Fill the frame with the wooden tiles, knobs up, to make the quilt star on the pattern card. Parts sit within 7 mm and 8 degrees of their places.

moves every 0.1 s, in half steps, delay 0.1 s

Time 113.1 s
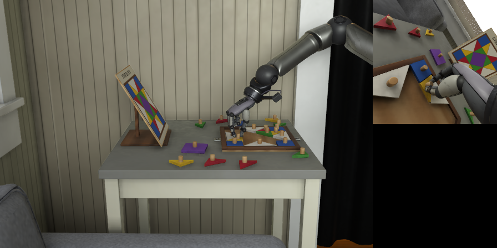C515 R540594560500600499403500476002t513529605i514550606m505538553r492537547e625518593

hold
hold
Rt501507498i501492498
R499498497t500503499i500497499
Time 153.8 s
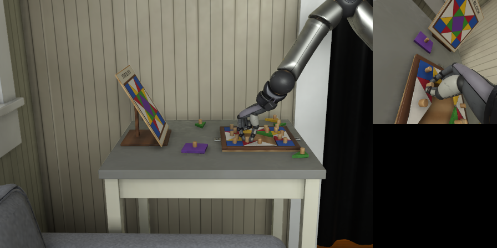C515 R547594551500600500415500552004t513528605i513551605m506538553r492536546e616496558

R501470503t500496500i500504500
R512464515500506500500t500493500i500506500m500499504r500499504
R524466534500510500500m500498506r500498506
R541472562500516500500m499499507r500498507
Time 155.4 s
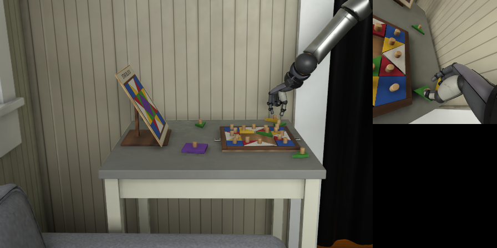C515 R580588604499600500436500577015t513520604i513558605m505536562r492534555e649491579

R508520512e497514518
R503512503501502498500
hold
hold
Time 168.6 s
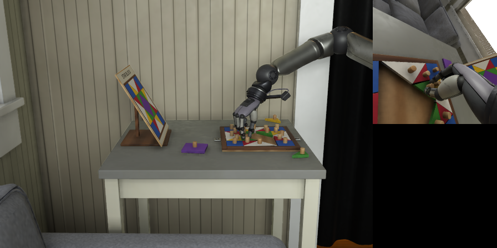C515 R547594559500600499417500444006t514524605i514549606m506538553r492537547e630526599

R520464533500524500500t499496500i499509500m500498504r500497505e541482511
R535472562500536500500m500499507r500498506e563486521
R549478586500542500500r500499505e583498529
R558484607500544500500m500501505r500500504e596512534
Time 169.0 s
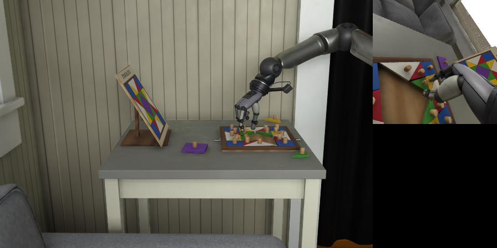C515 R549589563500600499412499453015t513519605i513558606m506536557r492534551e636523601

R565492618500546500500m500500502e607526533
R568496621501546498500m500500502e606544531
R567498623501546498500
R567498623501544498500
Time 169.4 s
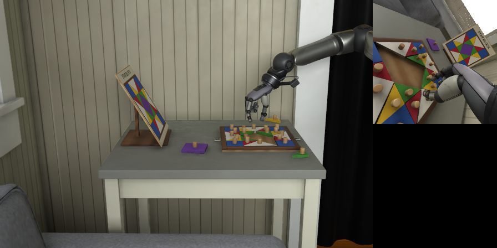C515 R559587582499600499403499477016t513519605i513559606m506536562r492534555e652527606

R567500623503544499500
R567500623502544501500
R567502623501546498500
R562502615501546498500e558600492
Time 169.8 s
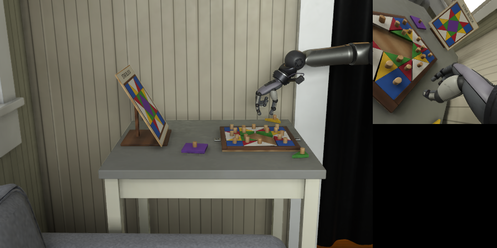C515 R570587603499600500400499502016t513519605i513559606m506536562r492534555e668541609

R555506604501546498500e545570489
R543514580503542499500e531540490
R532522557503536499500
R519524530501524498500
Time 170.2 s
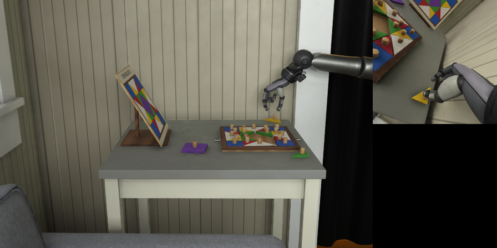C515 R580588620499600499404499528016t513519605i513559606m506536562r492534555e676554607

R508520514
hold
R500506500
hold
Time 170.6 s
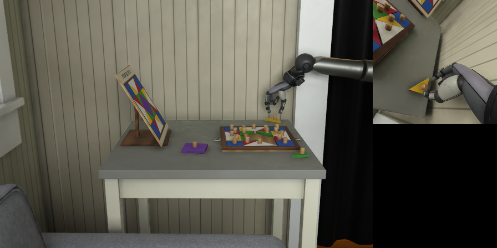C515 R582591624500600499407500537016t513519605i513559606m506536562r492534555e678556607

hold
hold
R499512497t500505500i500494500
R498524495t500506500i500493500
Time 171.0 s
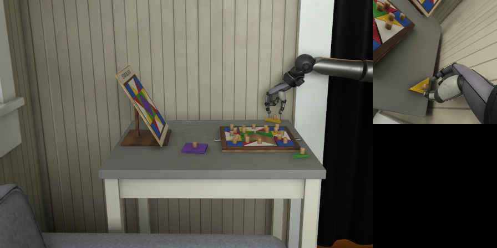C515 R582592624500600499407500537016t513519605i513559606m506536562r492534555e678556607

R499526497t500506500i500493500
R499518497t500505500i501492500
Rt500505500i501492500
Rt500505500i501492500
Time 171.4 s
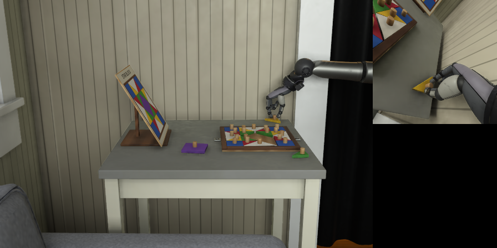C515 R582596624500600499407500537004t513526605i513550607m506536562r492534555e678556607

Rt500502499i500495498
Rt500506498i501491497m500500499r500500499
Rt501511496i502490496m500500497r500500497
R501498498i501493497
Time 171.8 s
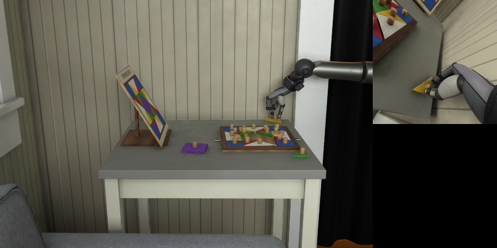C515 R582596624500600499407500537003t512525605i514545606m506536562r492534555e678556607

R501484498t501511497i501494497m500500497
R499470497i501495497m500500497r500500498
R496456488
R495452475502502501500
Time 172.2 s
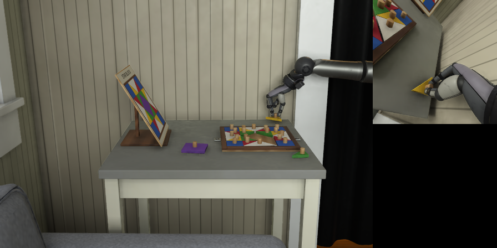C515 R582593624500600499407500537003t512526605i514546606m506536558r492534552e678556607

R487454448t502511497i501492497m500500497r500500498
R482462423
R475472399500502500500
R473482383t501509498m500501498r500501498
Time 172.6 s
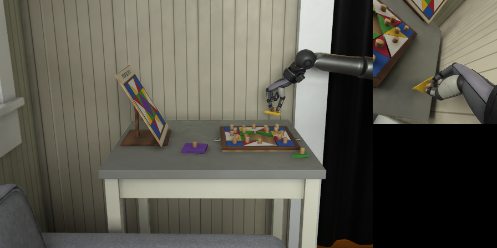C515 R580586615499600500408499538002t513527604i513548606m506536555r492534550e677554607

R471492376498504499500
R471496372
R471500372
R471500372500502500500t501509497i502490496m500500499r500501499
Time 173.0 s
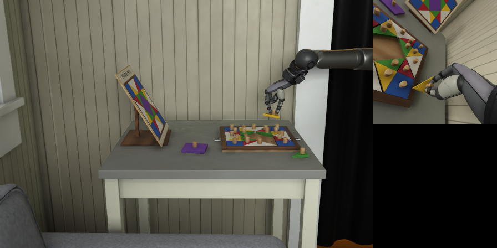C515 R574585593500600500408500540003t513527605i513548606m506537553r492535548e667541609

R471500372
R471500372500504500500
R471500372
R471500372
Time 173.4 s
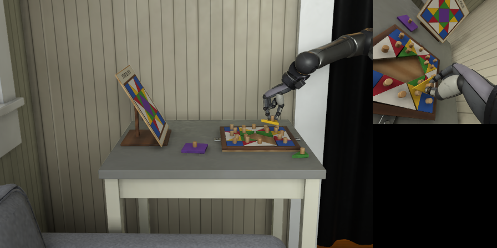C515 R569585572500600501409500542003t513527604i514548606m506537553r492536547e651525605

R474502381498502499500
R478506398
R485514426498502499500e430480464
R490522452
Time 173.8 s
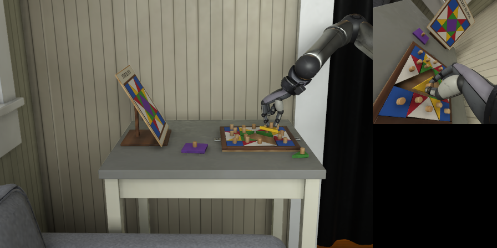C515 R565585556500600500409500542003t513527604i514548606m506537553r492536547e638517599

R495528475499502502500
R498530489
R500522496
hold
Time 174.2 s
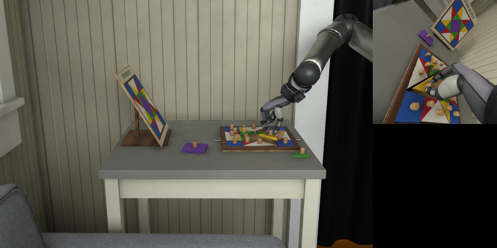C515 R564590552500600500410500543003t513527604i514548606m506537553r492536547e631517596

R501504498
hold
hold
hold
R501506498500498500500
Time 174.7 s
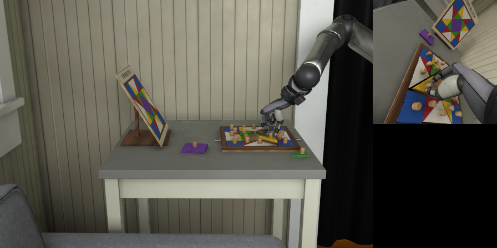C515 R564591552499600500410500543003t513527604i514548606m506537553r492536547e631517596

R501514498500496500500
R502518494
R503518491
R503512491
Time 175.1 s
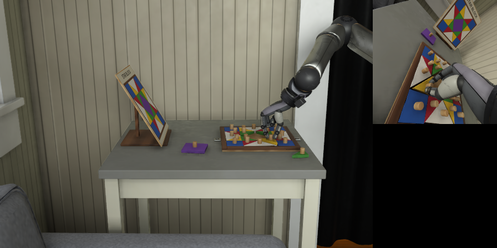C515 R564593552499600500409500542003t513527604i514548606m506537553r492536547e630518596

hold
hold
hold
Rt502507498i501493498
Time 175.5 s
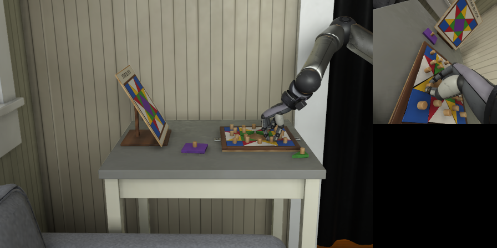C515 R565594551499600500409500542003t513527604i514548606m506537553r492536547e629518595

R501498498t500502499i500498499
R501496498t500499500i500501500
R501492498t500498500i500502500
R501482498t500497500i500503500
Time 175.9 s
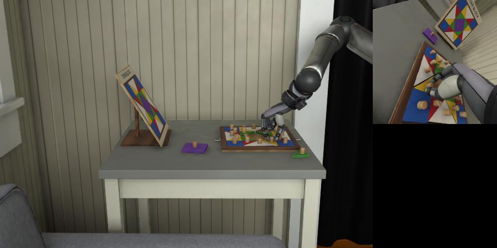C515 R565594551499600500409500542005t513526604i514549606m506537553r492536547e629518596

R502470494500502500500t500496500i500504500
R513464483500512500500t500493500i499509500m500500503r500499504
R526466465500524500500t500496500m500500505r500498505
R547472436501536498500m499500506r500498506
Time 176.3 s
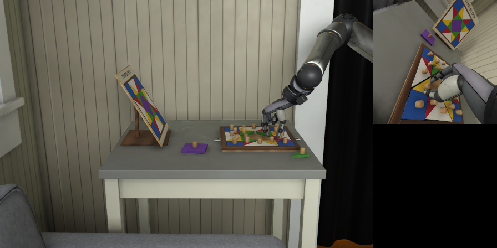C515 R566590550499600499411500545013t513521604i513556606m506537554r492535549e630516595

R565478415501544498500m499500505r500499504
R574488404503546499500m500500502r500500503e431462415
R573498407502546501500m500500502r500500502e429472410
R559512426502544501500m500500502
